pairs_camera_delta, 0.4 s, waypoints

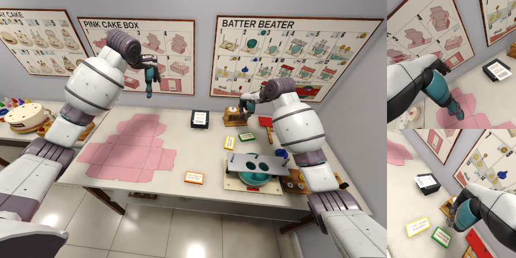R 277 -79 820, 1 69 72, -37 -67 64, 2, tips 22 41 152, 24 73 154, 8 55 91. L -199 -211 746, 0 68 73, -12 72 -68, 119, tips 21 13 152, 30 -130 154, 6 -130 154. Base. Camera 748, 0 -68 -73

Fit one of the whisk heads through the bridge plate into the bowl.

R: position x=-6 y=-42 z=+43 rotation rx=+0.5 ry=-4.8 rz=-4.5 grip=+7 thumb thumb_x=+0 thumb_y=-4 thumb_z=+1 index index_x=+0 index_y=+6 index_z=+1 middle middle_x=+0 middle_y=+0 middle_z=+2 | L: position x=+0 y=+0 z=+0 rotation rx=+0.0 ry=+0.1 rz=+0.0 | base forward=+0 left=+0 turn_left=+0.0
